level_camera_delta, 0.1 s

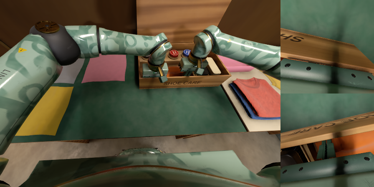R 248 411 339, 1 100 -2, -100 1 -5, 3. L 66 416 306, 0 100 -1, -100 0 -5, 29. Base. Head -3 60. Camera 1198, 0 87 50, 100 0 0

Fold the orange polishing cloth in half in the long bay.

R500500500500500500497 L502504500500500500495 B500500500 E500500
